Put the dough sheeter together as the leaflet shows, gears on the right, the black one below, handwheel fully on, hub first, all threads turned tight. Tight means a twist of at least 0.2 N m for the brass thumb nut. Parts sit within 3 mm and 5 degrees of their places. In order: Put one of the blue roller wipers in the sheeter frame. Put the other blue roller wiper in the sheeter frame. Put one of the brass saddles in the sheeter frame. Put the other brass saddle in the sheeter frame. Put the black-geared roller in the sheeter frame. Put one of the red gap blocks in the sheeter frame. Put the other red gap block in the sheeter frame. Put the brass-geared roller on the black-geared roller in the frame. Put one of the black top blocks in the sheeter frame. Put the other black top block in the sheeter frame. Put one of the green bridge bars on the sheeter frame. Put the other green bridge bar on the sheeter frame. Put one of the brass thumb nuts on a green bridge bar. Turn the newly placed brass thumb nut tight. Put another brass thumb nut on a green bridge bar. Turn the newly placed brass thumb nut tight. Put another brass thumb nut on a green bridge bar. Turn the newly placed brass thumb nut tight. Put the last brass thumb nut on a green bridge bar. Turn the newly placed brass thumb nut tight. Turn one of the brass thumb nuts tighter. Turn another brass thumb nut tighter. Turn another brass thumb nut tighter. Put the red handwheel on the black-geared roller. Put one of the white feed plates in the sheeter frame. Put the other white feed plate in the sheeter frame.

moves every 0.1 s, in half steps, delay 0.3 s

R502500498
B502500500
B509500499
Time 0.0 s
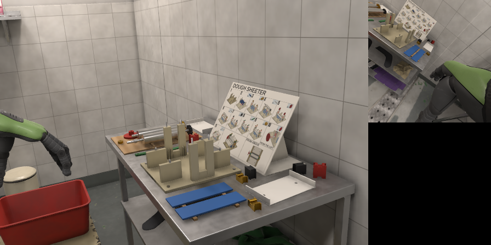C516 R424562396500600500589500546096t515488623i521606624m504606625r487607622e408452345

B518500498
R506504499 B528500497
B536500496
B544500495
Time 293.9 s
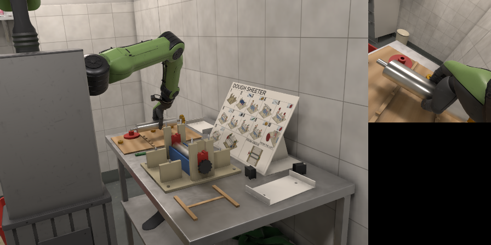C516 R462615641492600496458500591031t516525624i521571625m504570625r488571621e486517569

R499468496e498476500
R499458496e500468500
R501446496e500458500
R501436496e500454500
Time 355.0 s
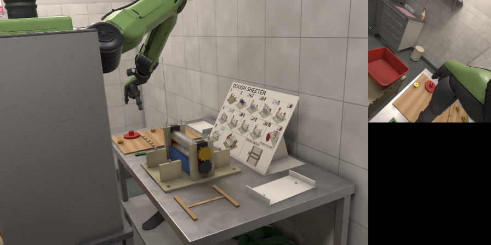C516 R442576595494600504439493579072t515488623i515605624m506544575r490540566e492477534

R513536493497516497500t500512501i500488501
R520556490495526495500t500513500i500488500
R527568484495532495500t500512494i500489491
R529564482497530497500t500513486i500487484
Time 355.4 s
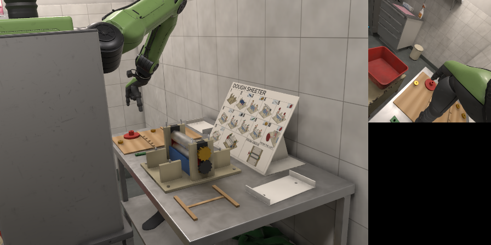C516 R443579595495600503442494581063t515493624i515598626m506544575r490540566e491478534

R526554480497526497500t501511484i501489484
R521542481499518496500t501509488i501490491
R516528486499512496500t501509495i501498499
R507514492500506498500t500505498i500498499m500500499r500500499
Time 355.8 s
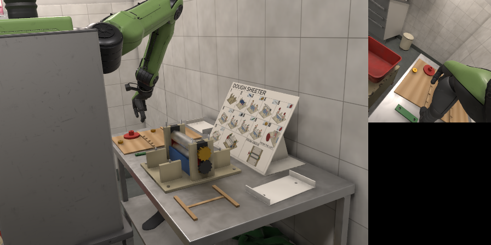C516 R449594591498600501463499593033t516513612i515578611m506544575r490540566e487484539

R503504497t500503499i500496499r499500500
Rt500503499i501494499r500500501
Rr500500501
hold
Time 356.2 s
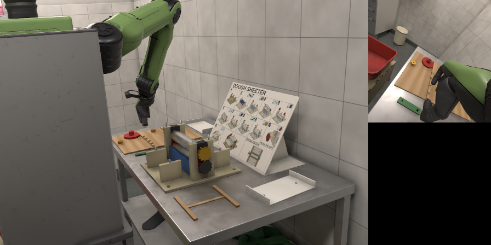C516 R451598590500600500468500595023t516521607i516574608m506544574r490540566e486486541

Rm500500501
R501498496t500501500i500497499m499500500r500500499
R501498494500500502500i500501500
Ri500501500
hold
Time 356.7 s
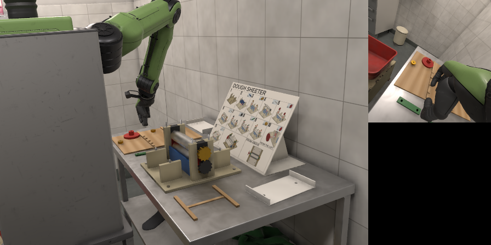C516 R451598590500600500468500595018t516523606i517569608m506544574r490540567e486486541

R502498498m501500500
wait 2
R502506498e496508501
R502520498e496522501
R502536498e495536503
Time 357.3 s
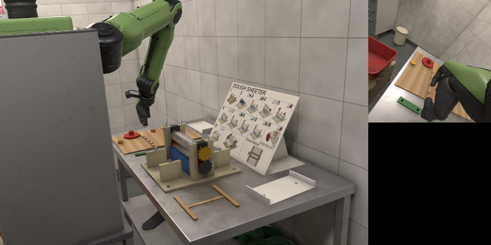C516 R451598589499600500468500595018t516524606i517569607m506544574r490540566e487486540

R502550498e489544506
R500558498e482546510
R500552500e485544507
R500544500e497544503
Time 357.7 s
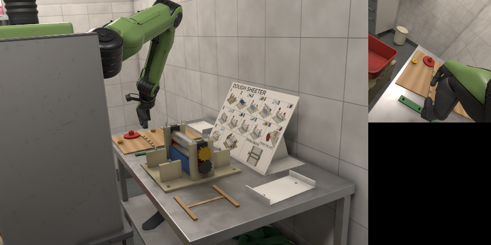C516 R451602589499600500468500595018t516524606i517569607m506544574r490540566e487491540

R502544498e498544500
R502544498e496544501
R502538498e503542497
R502524500e509532494
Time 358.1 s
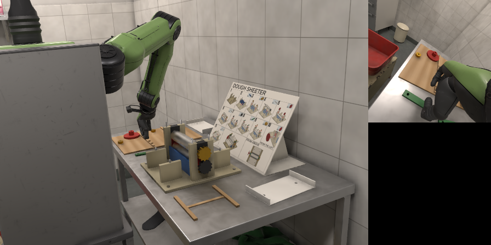C516 R451615589500600500469500595018t516524606i517569607m506544574r490540566e485504541

R502508498
hold
hold
hold
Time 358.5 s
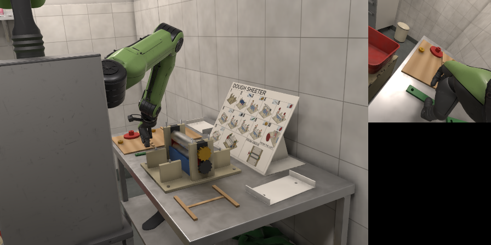C516 R451622589499600500468500595018t516524606i517569607m506544574r490540566e487510540

hold
R500500502
R497500503500502498500
hold
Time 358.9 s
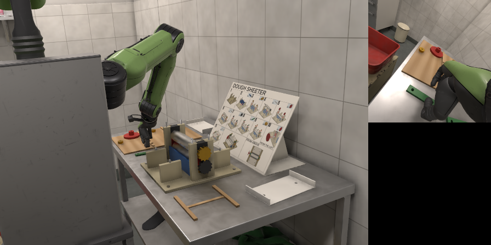C516 R451622589499600500468499595018t516524606i517569607m506544574r490540566e487510540

R500500500
R502498500500500500500
hold
R502500498
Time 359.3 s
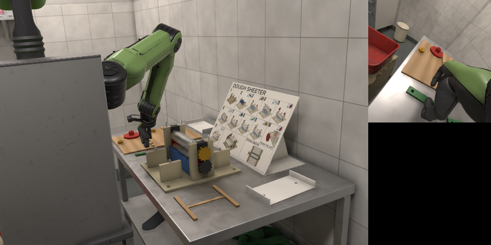C516 R451622590500600500469500595018t516524606i517569607m506544574r490540566e485510541

R502510498e498510500
R502526498e498526500
R502538498e496538501
R502542498e495542503
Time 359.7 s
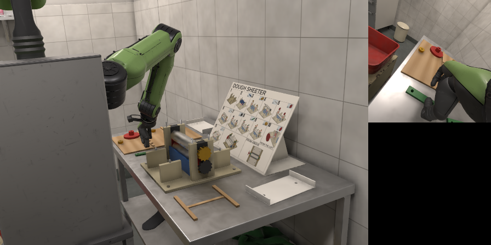C516 R451622590500600500469500595018t516524606i517569607m506544574r490540566e485510541

R500536498e498538500
R500520498e498522500
hold
hold
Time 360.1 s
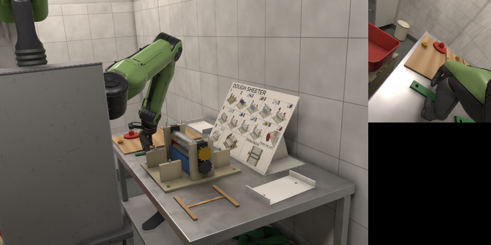C516 R451630590500600500469500595018t516524606i517569607m506544574r490540566e485517541

hold
hold
Ri500500501
Rt501504501i500496501
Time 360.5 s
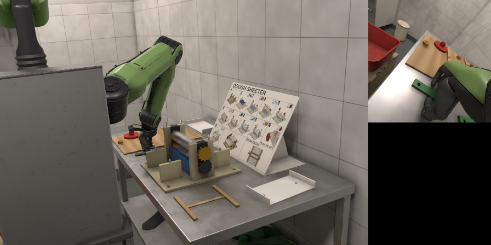C516 R451632590500600501469499595018t516524606i517569607m506544574r490540566e485520541

hold
Rt501504500i501495500
Ri501494500
Rt500502500
Rt500502500i500495500
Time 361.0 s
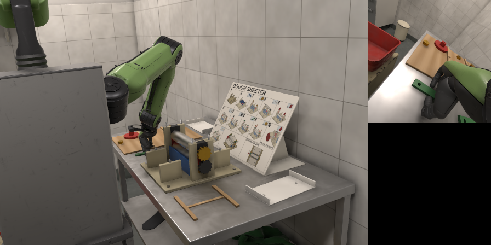C516 R451632590500600500469500595012t517528607i517565608m507544574r490540566e485520541

Rt500503500i500494500
Ri500499500
R502500498t500501499i500498498
Rt501503498i501496497m500500498r500500498
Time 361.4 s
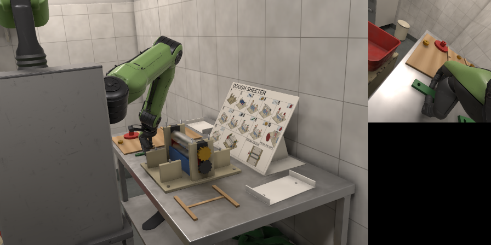C516 R451632590500600500469500595007t517530607i518561609m507544574r490540566e485520541

Rt501505497i502493496m500500497r500500497
R502500498i501494497m500500497r500500497
Rm500500497r500500497
Rm500500497r500500497
R502502498t499503498m500500497
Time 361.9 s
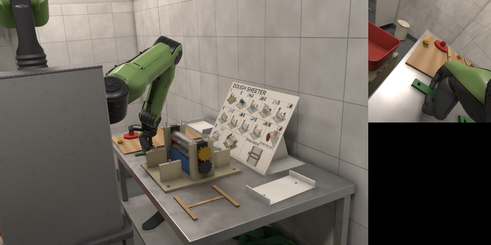C516 R451632590500600500469500595006t518531606i519560608m507544571r490540563e485520541

Rm500500497r500501497
R502502498500500500500
Rm500500497r500501497
R502500498
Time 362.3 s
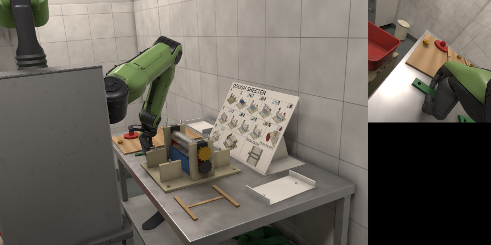C516 R451632590500600500469500595006t518532606i518561608m507544568r490540560e485520541

hold
Rm500501498r500501499
hold
hold
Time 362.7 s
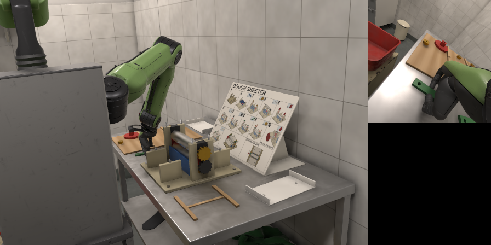C516 R451632590500600500469500595006t518532606i518561608m507544564r490542557e485520541

hold
R502494498
R502484498e498484500
R502470500e495470503
R502460498e495460503
R501452496e502458500
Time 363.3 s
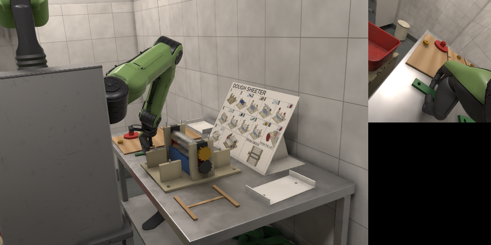C516 R451631590500600500469500595006t518532606i518561608m507545563r490542556e485519541

R502444498e507454494
R502444498e507454494
R502446498e503454497
R500448498e502454498
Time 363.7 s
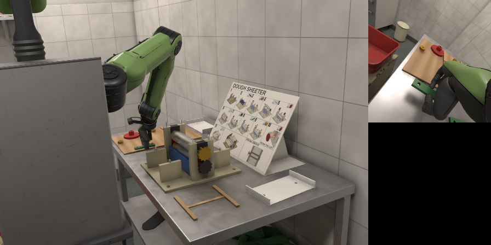C516 R451623590500600500469500595006t518532606i518561608m507545563r490542556e485512541

R500450498e498456500
R501454496e496456501
R501454496e496456501
R502450498e500456500
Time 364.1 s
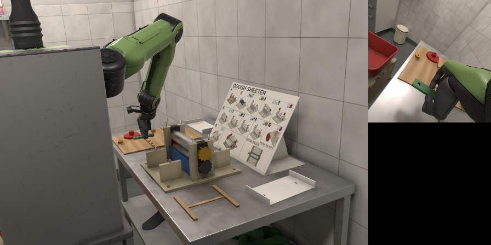C516 R451610590499600501468499595006t518532606i518561608m507545563r490542556e487499540

R502450498e500456500
R502454498e496456501
R501452496e496456501
R502452498e500456500
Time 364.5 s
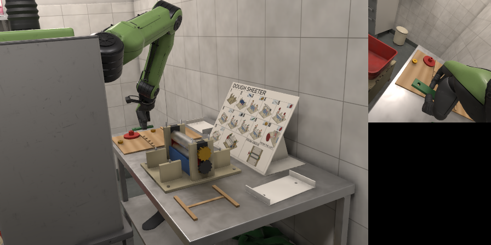C516 R451600590499600501468499595006t518532606i518561608m507545563r490542556e487489540

R502450498e500456500
R501452496e498456500
R501452496e498456500
R502454498e495456503
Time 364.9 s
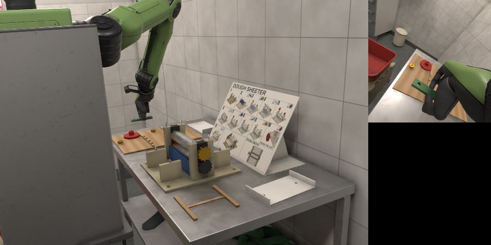C516 R451590590499600501468499595006t518532606i518561608m507545563r490542556e487479540

R502460498e489458506
R502472498e487466507
R502482498e491480504
Rt499503498i502492496r500501500e495494503
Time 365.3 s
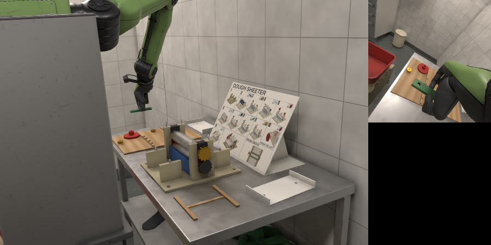C516 R451582590499600501468499595006t518532606i518561608m507545563r490542556e486472541

hold
hold
hold
R500498498
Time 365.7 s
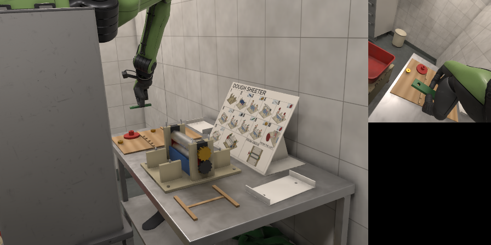C516 R451579590500600500469500595006t518532606i518560608m507545563r490543556e485467541

B500500493
B500500479
R503498497 B500500467
B500500467
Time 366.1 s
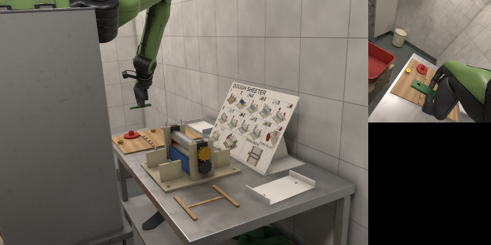C516 R451579590500600500469500595006t518532606i519560608m507545563r490543556e485467541

B500500481
R498498498 B494500497
B481500510
B465499516
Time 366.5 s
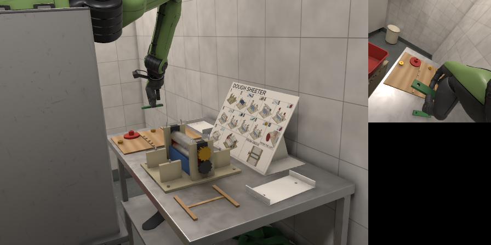C516 R465579586500600500477500597006t518532606i519560608m507545563r490543556e493467536

B453499518
B449499518
B453500517
B463500514
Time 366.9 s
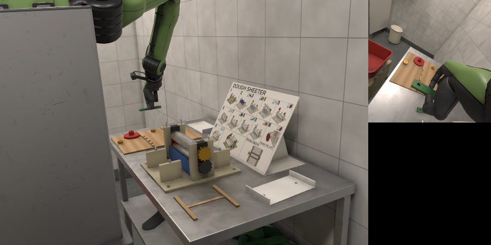C516 R461580577501600499473501596006t518532606i519560608m507545563r490543556e494467527

B478500510
hold
hold
hold
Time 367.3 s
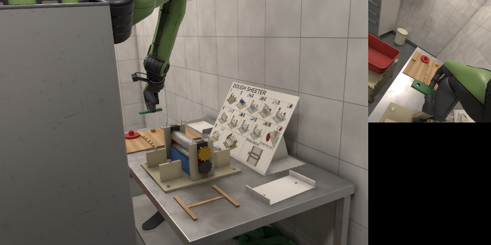C516 R464578561500600501469499595006t518532606i519560608m507545563r490543556e496467514

hold
hold
hold
hold
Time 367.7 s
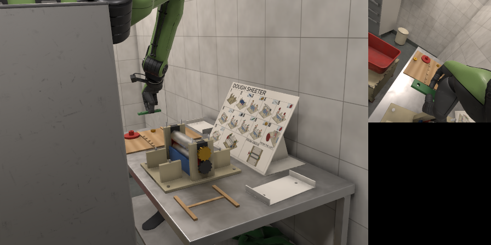C516 R463579563500600500469500595006t518532606i519560608m507545563r490543556e496467515

hold
hold
hold
R518500508500498500500
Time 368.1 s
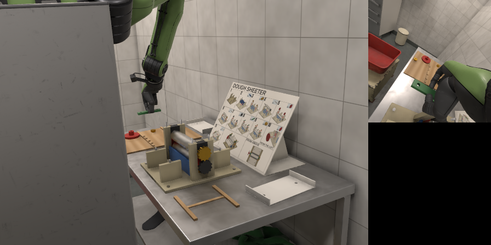C516 R463579562500600500469500595006t518532606i519560608m507545563r490543556e496467515

R539500518498496500500
R557502527498494500500
R568502531498494500500
R567502527498494502500
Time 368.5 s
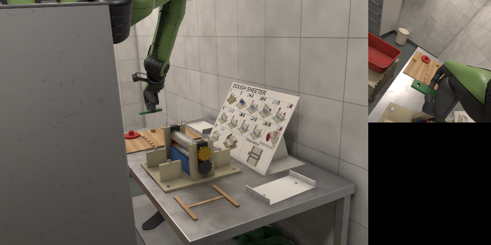C516 R467578564500600500467500594006t518532606i519560608m507545563r490543556e500468513

R557502519
R541502512500496500500
R526502509
R512504508
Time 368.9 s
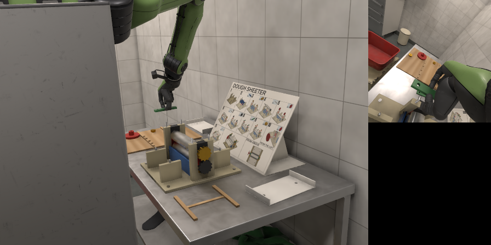C516 R481578569499600499463501593006t518532606i519560608m507545563r490543556e511473508

R503504505
hold
hold
hold
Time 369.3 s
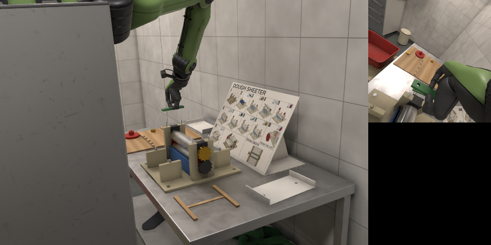C516 R485579570499600499462501592006t518532606i519560608m507545563r490543556e513474506

hold
R497502503
R495502505
hold
R497502503500498500500
R498502502
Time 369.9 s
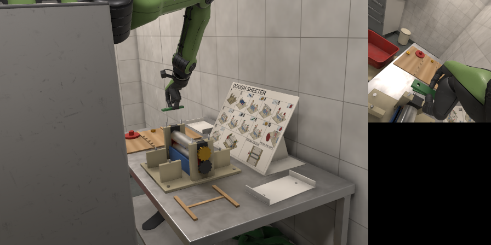C516 R485578570499600499462501593006t518532606i519560608m507545563r490543556e512474506

hold
hold
hold
R497506505498500498500
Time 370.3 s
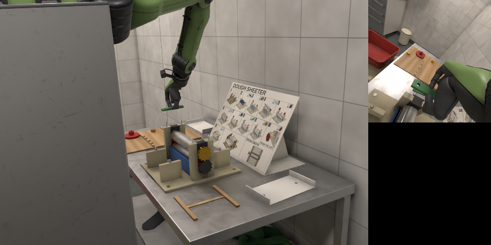C516 R485578570499600499461501592006t518532606i519560608m507545563r490543556e512474506

R497508505497502497500
R497508505
R499504504500500498500
hold
R498502502
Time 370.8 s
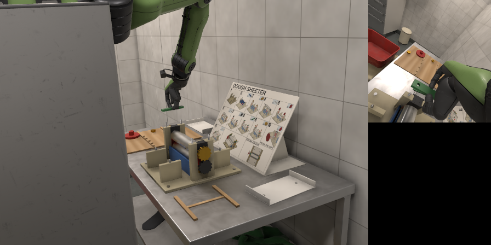C516 R485579570500600498462502592006t518532606i519560608m507545563r490543556e511474508

hold
hold
R497508503
R498520502e502518500
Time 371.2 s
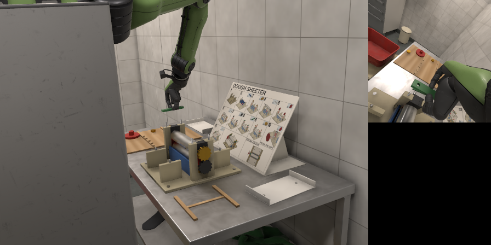C516 R485579570501600498462502592006t518532606i519560608m507545563r490543556e511474508

R498536502e500532500
R499548504e497542503
R497552505e497544503
R497544505e503544497
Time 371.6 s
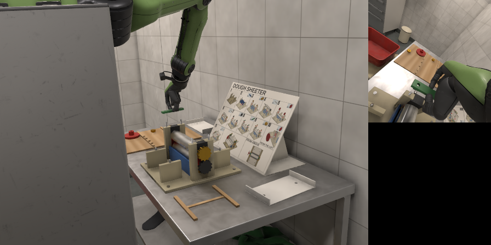C516 R485582570501600497462503592006t518532606i519560608m507545563r490543556e511475508

R497528505e505530497
hold
hold
hold
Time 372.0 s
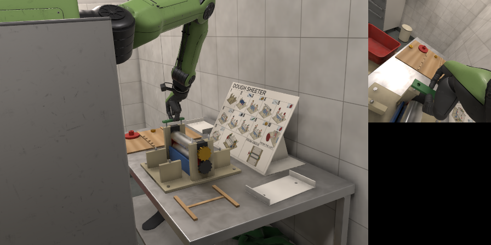C516 R485592570501600497462503592006t518532606i519560608m507545563r490543556e510486508

hold
Rt501503498
R498506502
R498514502e502512500
R498522502e503522497
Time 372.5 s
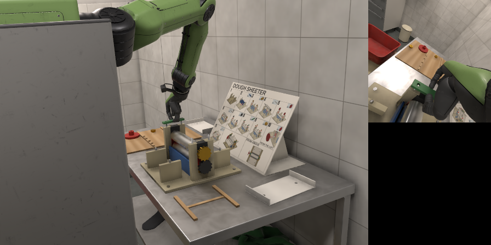C516 R485592570501600498462503592006t518532606i519560608m507545563r490543556e510486508

R498524502e502522498
hold
hold
hold
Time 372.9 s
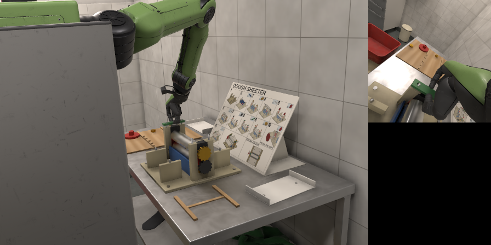C516 R485594570501600498462503592006t518532606i519560608m507545563r490543556e511488508

hold
Rt500502499i500495497
Rt500501499i500499499
Rt500499500i500501500
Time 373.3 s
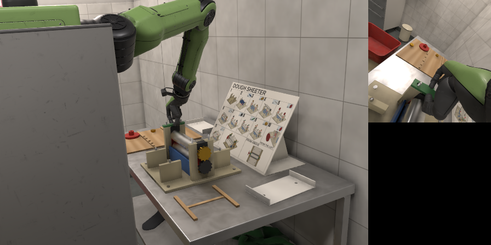C516 R485595570501600498462503592006t518532607i519560608m507545563r490543556e511490508

Rt500497500i500502500
Rt500496500i500503500
Rt500495500i500505500m500500501
Rt499496500i499507500m500499505r500498504
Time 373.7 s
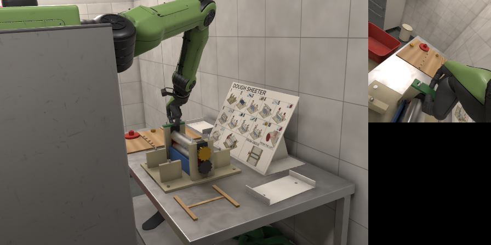C516 R485595570501600497462503592007t518531606i519561608m507545563r490543556e511490508

Rm500500506r500497507
Ri499502499m500500506r500497507
Rm500500506r500499505
Rr500500503
